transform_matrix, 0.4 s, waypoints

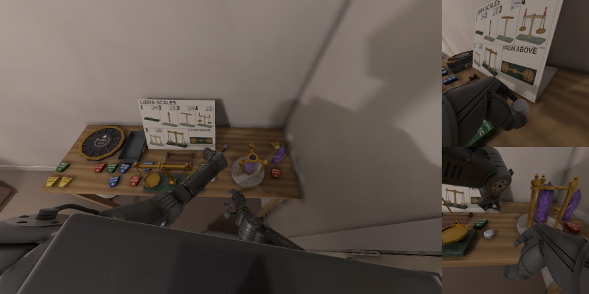R 316 6 71, 16 59 -80, 97 -26 0, 28, tips 13 11 104, 13 67 106, 5 37 62, -8 33 56, -18 33 50. L 563 118 52, 46 -19 -87, -38 -92 0, 17, tips 13 -18 104, 12 -59 105, 5 -37 53, -8 -34 48, -18 -34 43. Base. Head 8 56. Camera 124 10 777, 56 8 -83, 15 -99 0
right matrix: 0.211 0.965 0.156 0.316 0.767 -0.262 0.586 0.006 0.606 -0.004 -0.795 0.071; gripper: 0.028; thumb: 0.013 0.011 0.104; index: 0.013 0.067 0.106; middle: 0.005 0.037 0.062; ring: -0.008 0.033 0.056; little: -0.018 0.033 0.050
left matrix: 0.800 -0.383 0.461 0.563 -0.330 -0.924 -0.194 0.118 0.500 0.003 -0.866 0.052; gripper: 0.017; thumb: 0.013 -0.018 0.104; index: 0.012 -0.059 0.105; middle: 0.005 -0.037 0.053; ring: -0.008 -0.034 0.048; little: -0.018 -0.034 0.043
base: 0.000 0.000 0.000
head: 0.146 0.971

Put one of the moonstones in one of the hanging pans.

right matrix: 0.211 0.965 0.156 0.316 0.767 -0.262 0.585 0.006 0.606 -0.004 -0.796 0.071; gripper: 0.029; index: 0.013 0.068 0.106; ring: -0.008 0.034 0.055
left matrix: 0.679 -0.625 0.387 0.564 -0.540 -0.781 -0.313 0.124 0.498 0.004 -0.867 0.147; gripper: 0.002; thumb: 0.014 -0.032 0.101; index: 0.014 -0.046 0.102; ring: -0.009 -0.035 0.047; little: -0.018 -0.035 0.042
head: 0.143 0.970
